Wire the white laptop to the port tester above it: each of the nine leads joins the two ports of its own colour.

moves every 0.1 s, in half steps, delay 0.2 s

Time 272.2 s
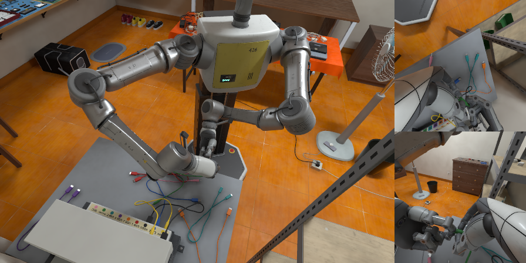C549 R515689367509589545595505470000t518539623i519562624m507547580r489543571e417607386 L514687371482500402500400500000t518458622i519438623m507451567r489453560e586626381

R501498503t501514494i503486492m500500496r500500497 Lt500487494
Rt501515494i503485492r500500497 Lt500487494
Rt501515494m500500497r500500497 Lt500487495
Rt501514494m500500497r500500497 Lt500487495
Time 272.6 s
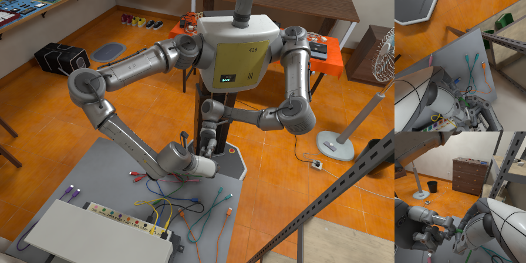C549 R515689367509589545595505470000t518540622i520561623m507547578r489544569e417608386 L514687371482500402500400500000t518458622i519438623m507451567r489453560e586626381

Rt501514494m500500497r500500497 Lt500487495
Rt501514495m500500497r500501497 Lt500487495
Rt501514495m500500497r500501497 Lt500487495
Rt501514495m500500497r500501497 Lt500487495
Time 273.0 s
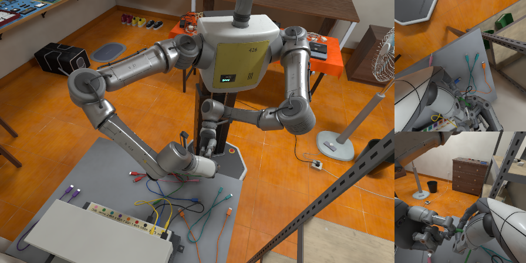C549 R515689367509589545595505470000t518541622i522561624m507547573r489544565e417608386 L514687371482500402500400500000t518458622i519438623m507451567r489453560e586626381

Rt501514494m500500497 Lt500492497i502508497
Lt500499500i500501500
Rt502514494m500501498r500501499 Lt500501500i500499500
hold
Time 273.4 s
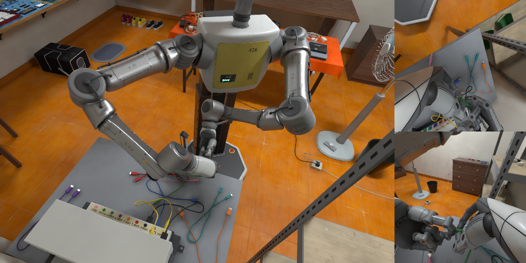C549 R515689367509589545595505470000t518541622i522561624m507547570r489545562e417607386 L514687371482500402500400500000t518458622i519438623m507451567r489453560e586626381

Lt500500499i500499499
Lt500500499
Lt499503500i499496500
Lt499509500i499492501m500501505r500502504
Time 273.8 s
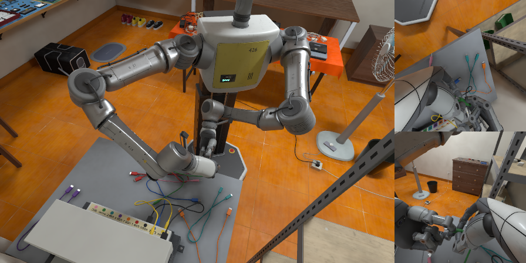C549 R515689367509589545595505470000t518541622i522561624m507548568r489546561e417607386 L514687371482500402500400500001t518461622i519437623m507451567r489453560e586626381

Lt498514500i499490501m500501506r500501505
Lt498509500i499494500m500500506r500501506
Lt499503500m500500506r500501506
Lm500500506r500501505
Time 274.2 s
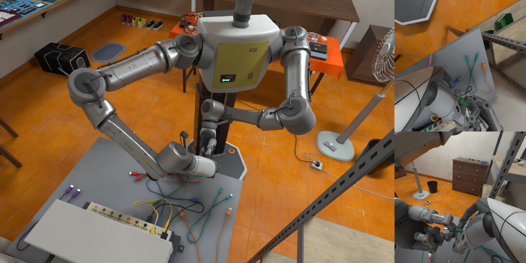C549 R515689367509589545595505470000t518541622i522561624m507548568r489546561e417607386 L514687370482500402500400500013t516469622i518429624m507452572r489455563e586626381

Lm500501505r500501504
Lr500501502
L502498505
L503498512e506512501
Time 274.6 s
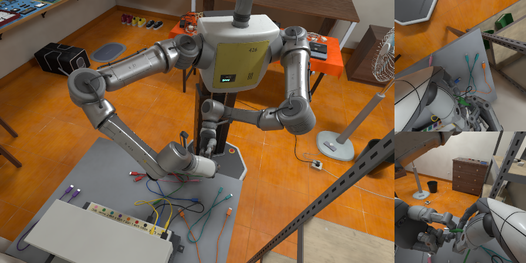C549 R515689367509589545595505470000t518541622i522561624m507548568r489546561e417607386 L514687370482500402500400500017t516473622i517426623m507453579r489456570e586626381

L504498524e509530504
L509498537e514550508
R497500501500496500500 L509498542e511548509
R485502500500484500500 L505498527e506528505
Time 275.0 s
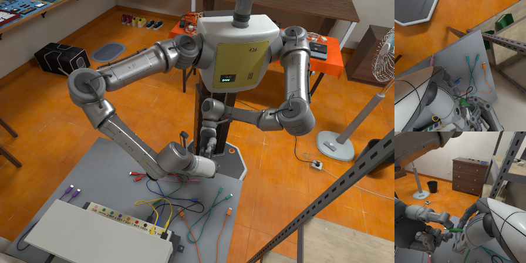C549 R515689367509589545595505470000t518541622i522561624m507548568r489546561e417607386 L515687373482500402500400500017t516473622i517426623m507453580r489456571e587628381

R469506497500466500500
R449514492500446500500
R437518489498432499500 L501498503
R431520488498426499500
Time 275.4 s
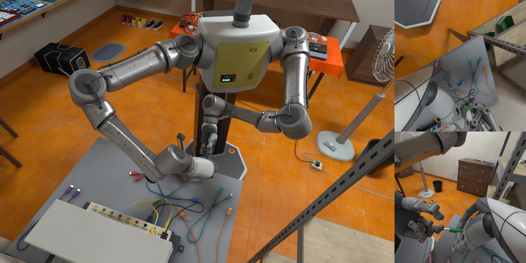C549 R511690367504589546598505481000t518541622i522561624m507548568r489546561e418609385 L516687378482500402500400500017t516473622i517426623m507453580r489456571e588635383

R428520489499424502500
R428518489499424502500e542506462
R427518491499422502500
R425518490499422502500t504514495r500501499
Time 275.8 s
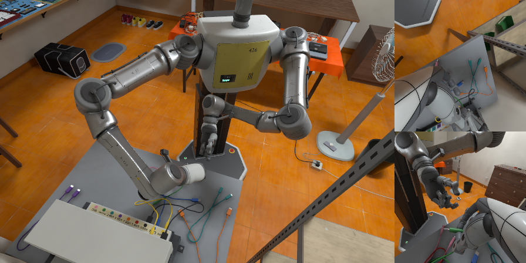C549 R496694364483590541595504530000t518541622i522561624m507548568r489546561e422613380 L516687378482500402500400500017t516473622i517426623m507453580r489456571e588635383

R425522492499422502500t504514495 L501500503
R423520491500422500500t504514494
R422518493500422500500t504514494
R422518493500422500500t505514494
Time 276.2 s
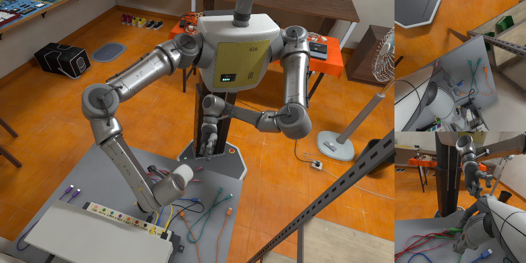C549 R480699361465590526566504575000t518541622i522561624m507548568r489547560e429613375 L516687378482500402500400500017t516473622i517426623m507453580r489456571e588635383

R422518493497422501500t505514495
R422518493499422502500t505514495
R420518492500424500500t505514495
R419520494500422500500t505514494
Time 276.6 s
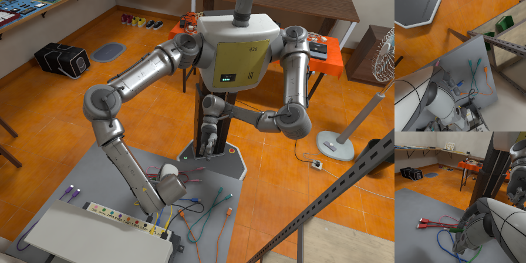C549 R463703358458591504517504598000t518541622i522561624m507548568r489547560e430612374 L516687378482500402500400500017t516473622i517426623m507453580r489456571e588635383

R417520493500422500500t505514494
R418518491500424500500t505514494e477474520
R418518491500424500500t505514494
R418518491500422500500t505514495
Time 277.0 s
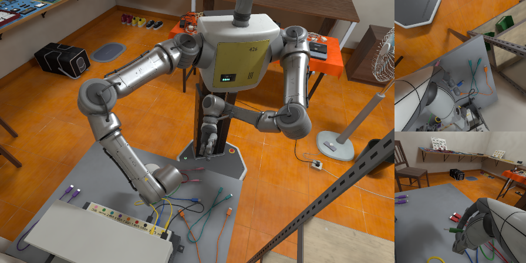C549 R447708355463591482464503593000t518541622i522561624m507548568r489547560e426609377 L516687378482500402500400500017t516473622i517426623m507453580r489456571e588635383

R417518488500424500500t505514495
R421518479500430500500t506514494
R434518472500444500500t506514494
R457514465499468502500t506514494
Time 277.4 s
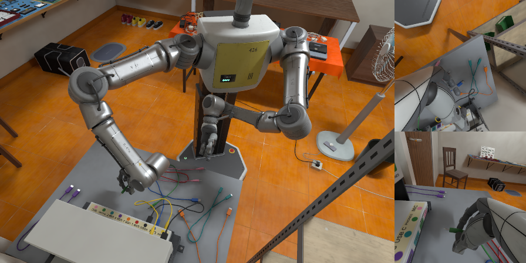C549 R430712352478592467421503562000t518541622i522561624m507548568r489547560e418604385 L516687378482500402500400500017t516473622i517426623m507453580r489456571e588635383

R479510468t506514494
R495504482t506514494
Rt506514495
R501496503t506514495
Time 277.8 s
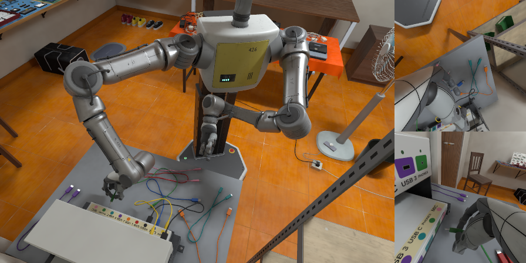C549 R420716345487592463408503540000t518542622i522561624m507548568r489547560e415603389 L516687378482500402500400500017t516473622i517426623m507453580r489456571e588635383

Rt506514494
Rt506514494
Rt506514494
R504498500t507514494
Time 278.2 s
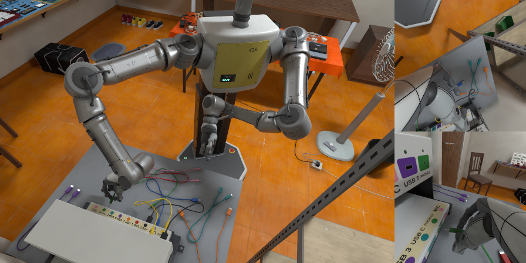C549 R420716344487592462408503540000t518541622i522561624m507548568r489547560e415603389 L516687378482500402500400500017t516473622i517426623m507453580r489456571e588635383

Rt507514494
Rt507514494
R501496503t507514495
Rt507514495i501485491
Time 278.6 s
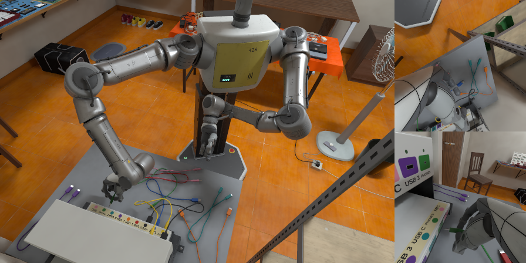C549 R420716344487592462408503540000t518542621i522561624m507548568r489547560e415603388 L516687378482500402500400500017t516473622i517426623m507453580r489456571e588635383

Rt507514494
R502498501498504499500t507514494i498484490
R504500502496512500500t508514494i494484490
R504500502493516501500t508514494
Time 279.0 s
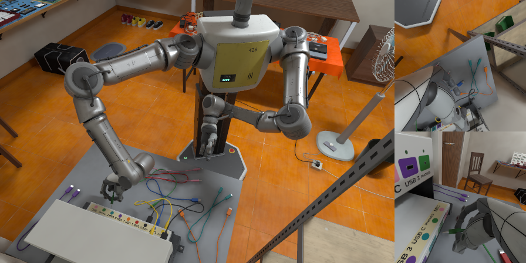C549 R420716344487592462408503540000t518542622i529559623m507548568r489547560e415603388 L516687378482500402500400500017t516473622i517426623m507453580r489456571e588635383

R504500500491516500500t508514494i500485492
R502500501494510499500t508514494i502487493
Rt508514495
R501498503500502500500t508514495
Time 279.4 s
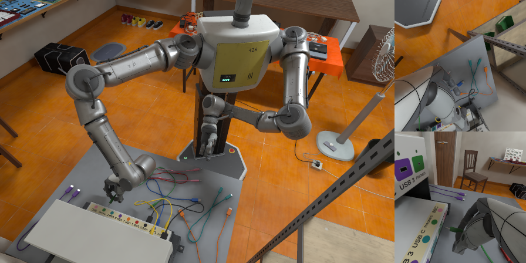C549 R421717343483590460412505548000t518541621i519561623m507548568r489547560e416604387 L516687378482500402500400500017t516473622i517426623m507453580r489456571e588635383

R501496503t508514495
Rt508514495
Rt508514495
Rt508514494
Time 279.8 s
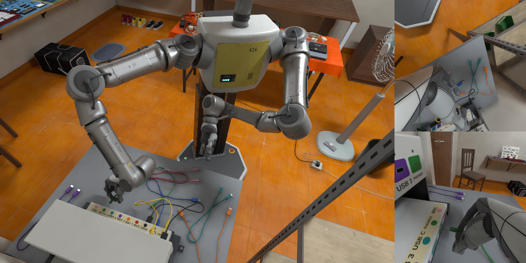C549 R421717343482590459414506550000t518541622i519561623m507548568r489547560e416605387 L516687378482500402500400500017t516473622i517426623m507453580r489456571e588635383

R502498501502496501500t508514494
R500498496507490499500t508514494
R497498492510488498500t508514495
R497496492t508514495
R499496493503498499500t507512496i502487494
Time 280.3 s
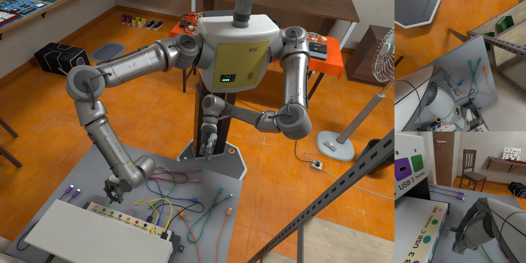C549 R421717343484591461412505547000t518542621i519561623m507548568r489547560e416605387 L516687378482500402500400500017t516473622i517426623m507453580r489456571e588635383

R500498496t505507498i502491496
R499498497t503504499i501493497
R498498495t503506499i501491496
Rt503508498i502490495
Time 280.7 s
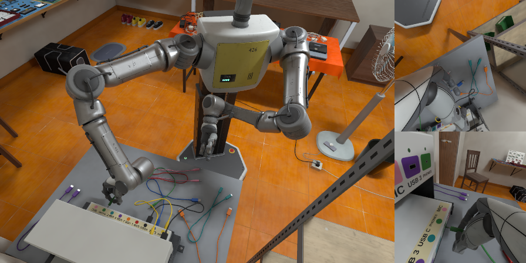C549 R420717341486592464411504545000t518542621i519562624m507548568r489547560e416604387 L516687378482500402500400500017t516473622i517426623m507453580r489456571e588635383

Rt503510497i502488494
Rt504511496i503487493
Rt504512495i503485492
Rt504513495
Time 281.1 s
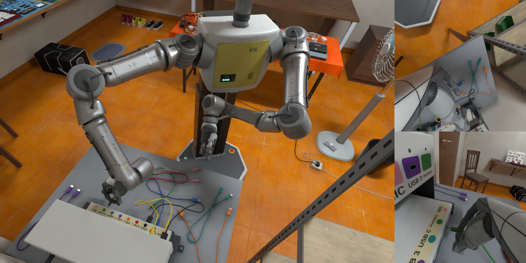C549 R420717341486592464411504545000t518542622i519561624m507548568r489547560e416604387 L516687378482500402500400500017t516473622i517426623m507453580r489456571e588635383

Rt504513496
R502498501t503512496i503485492
R503498508
R505498513
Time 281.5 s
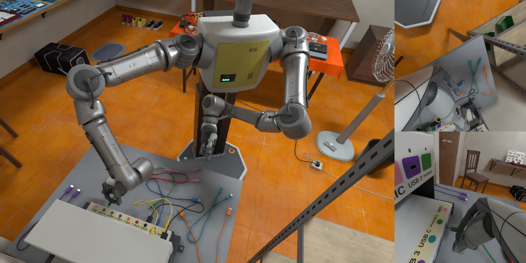C549 R420717341486592463411504545000t518542621i519561623m507548568r489547560e416604387 L516687378482500402500400500017t516473622i517426623m507453580r489456571e588635383

R505496513t503511496i503486493
R504496511t503507498i502490495
R502496505t503504499i501493496
Rt503504499
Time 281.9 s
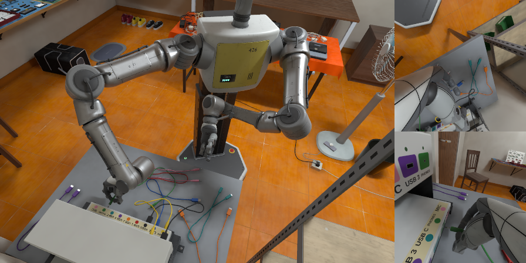C549 R420717342486592463411504545000t518542621i520561624m507548568r489547560e416604387 L516687378482500402500400500017t516473622i517426623m507453580r489456571e588635383

Rt503505499
Rt503505499i501493497
Rt503505499
R500500500497502501500t503505498
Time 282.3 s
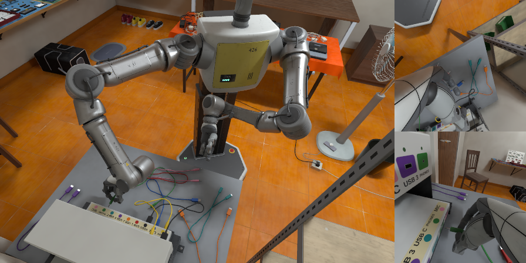C549 R420717343486592463411504545000t518541622i520561623m507548568r489547560e416604388 L516687378482500402500400500017t516473622i517426623m507453580r489456571e588635383

R499502497t503505498
R498500495497502501500t503505498
R498498495t503505499
R499498497t503505499e509498491
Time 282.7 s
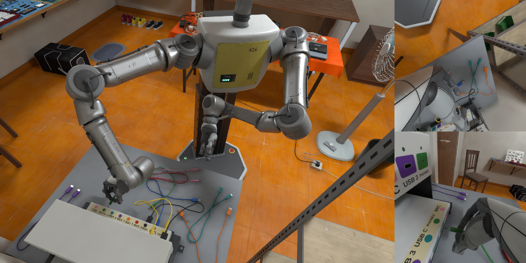C549 R420717342485592463411504546000t518541622i520561624m507548568r489547560e416605387 L516687378482500402500400500017t516473622i517426623m507453580r489456571e588635383

R499498497t503505499e509498491
R500498496500500500500t503506498e504500495
Rt503507498i501492496
R499498497t503509497i501490495
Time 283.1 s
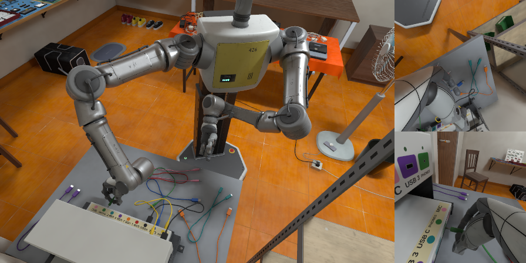C549 R420718341485591462411505546000t518541622i519561624m507548568r489547560e417604386 L516687378482500402500400500017t516473622i517426623m507453580r489456571e588635383

Rt503510497i502489494
Rt503511496i502487493
Rt504513496i503486493
R500498500t503513495i503486492
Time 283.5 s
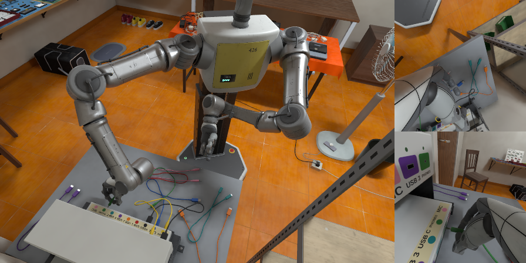C549 R420718341485591462411505546000t518541622i519561623m507548568r489547560e417604386 L516687378482500402500400500017t516473622i517426623m507453580r489456571e588635383

R503498508t503513495
R505498513t503513495i501485492
R505498513t503512496i501486493
R504496511t503507498i502491496
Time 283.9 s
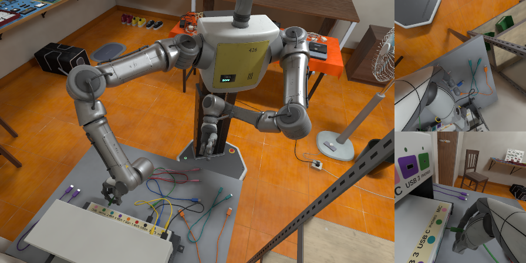C549 R420718341485591462411505546000t518542621i520561623m507548568r489547560e417604386 L516687378482500402500400500017t516473622i517426623m507453580r489456571e588635383

Rt502504499i501494497
Rt502504499
Rt503505499
Rt503505499
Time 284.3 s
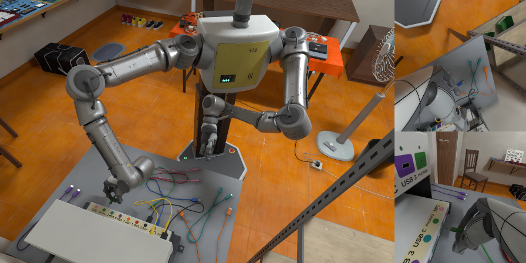C549 R420718343485591462411505546000t518541622i519561623m507548568r489547560e417604387 L516687378482500402500400500017t516473622i517426623m507453580r489456571e588635383

R502496501t503506498
R502492496t503506498
R503490493t503506498
R502492492t502506498
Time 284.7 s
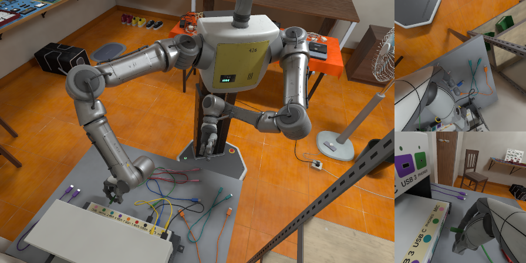C549 R420718343485591462411504546000t518541622i519561623m507548568r489547560e417604387 L516687378482500402500400500017t516473622i517426623m507453580r489456571e588635383

R501496494t502506498
R500498496t502506499
R499498497t502506499
Rt502506498
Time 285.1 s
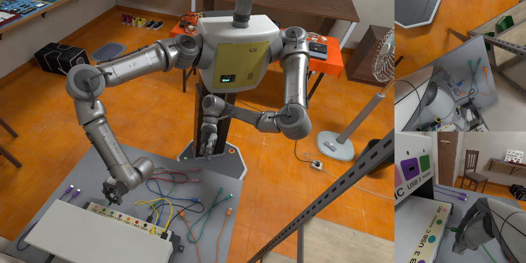C549 R420717341485591462411504546000t518541622i519561623m507548568r489547560e417604387 L516687378482500402500400500017t516473622i517426623m507453580r489456571e588635383

R498498499t502506498
Rt502506498
R500498500t502506498i501493497
Rt503508497i502491496
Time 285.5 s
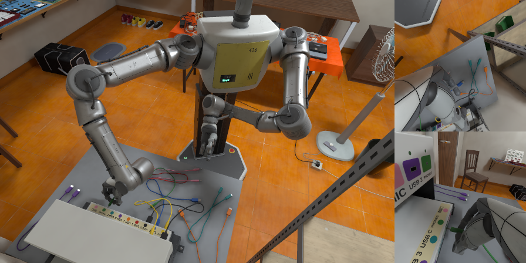C549 R420717340485591462411504546000t518541622i519561623m507548568r489547560e417604386 L516687378482500402500400500017t516473622i517426623m507453580r489456571e588635383

Rt503510497i502490495
Rt503515494i503485491m500500501r500500501
R503496499t504523489i505477485
Rt505528486i506473481
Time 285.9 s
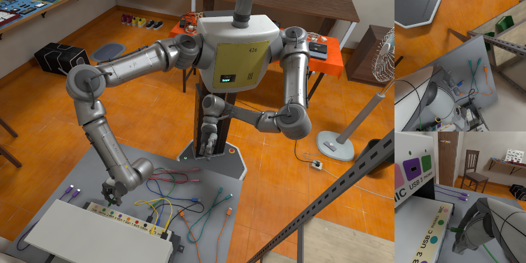C549 R420717340485591462411504546000t518541622i519560623m507548568r489547560e417604386 L516687378482500402500400500017t516473622i517426623m507453580r489456571e588635383

Rt504526487
R503496499t503525487
R501496494t503525487
R497496488t499494503i500501503m499499512r500497511
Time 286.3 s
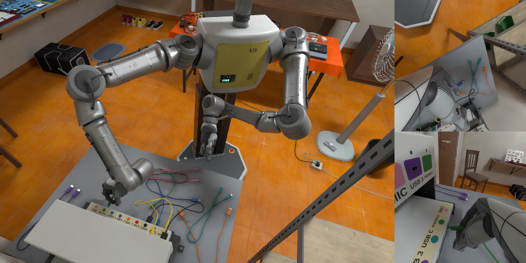C549 R420717340485591463411504546000t519546620i520556621m507548568r489547561e417604386 L516687378482500402500400500017t516473622i517426623m507453580r489456571e588635383

R494496484i500499503
R493498481t499495502i500497501
R495498478i501493498
R498498481t501508497i502488493r500500499
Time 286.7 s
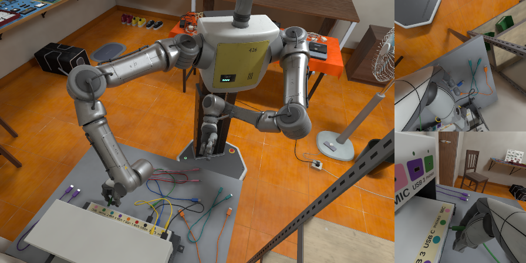C549 R420717339485592463412504546000t518543622i519559625m507546575r489544569e417604386 L516687378482500402500400500017t516473622i517426623m507453580r489456571e588635383

R500496491500500500500t502520491i505478485m500500498r500500497
R503494499t504530484i507470476m500500497
R504492506t504531483i508469475m500500497r500500497
R505490509t504529484m500500497r500500497
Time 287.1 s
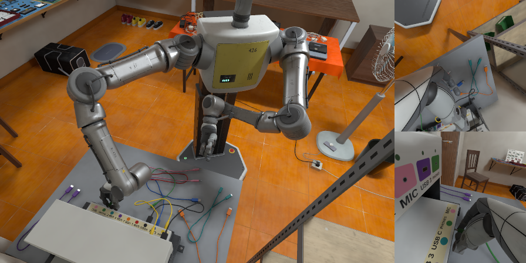C549 R419717336485592463412504546000t518542622i519558625m506547578r489544570e418605385 L516687378482500402500400500017t516473622i517426623m507453580r489456571e588635383

Rt503528484m500500497r500500497
Rt503528484m500500497r500500497
Rt504529483i507473477m500501497r500501497
R502488505t504529483r500501497
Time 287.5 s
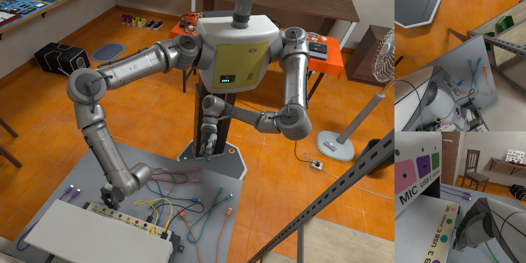C549 R419718336485592463411504546000t519545622i520554623m507548571r489544566e418605385 L516687377482500402500400500017t516473622i517426623m507453580r489456571e588635383

Rt504529483m500500498
Rt504530483r500501498
Rt504530482
Rt504530482r500501499
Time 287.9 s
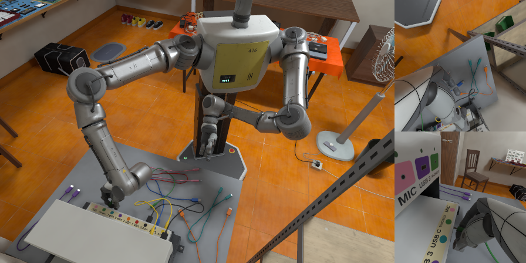C549 R419718337485592463411504546000t519545622i520554624m507549568r489545562e418605385 L516687378482500402500400500017t516473622i517426623m507453580r489456571e588635383

Rt504530483i507472476
Rt504529484
R498488504500496500500t502521489i505481484m500500502r500499502
R497488501503490499500t500504497i501498495m500499505r500497507
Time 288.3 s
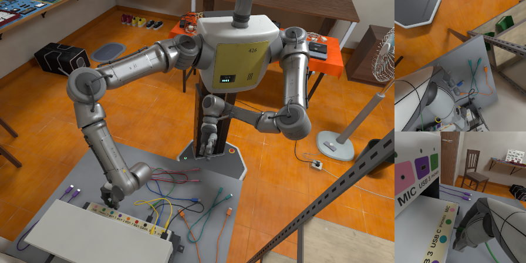C549 R419718337485592463411504546000t519545622i520554624m507548567r489546560e418605385 L516687378482500402500400500017t516473622i517426623m507453580r489456571e588635383

R497490501t499491500i499511499m500499511r500498507
R498490504t498489501i498513500m500499508r500499507
R502490510497498503500t498489500i498511499m500500506r500500508
R507494519495496502500t499495500i499505500m500500503r500500505
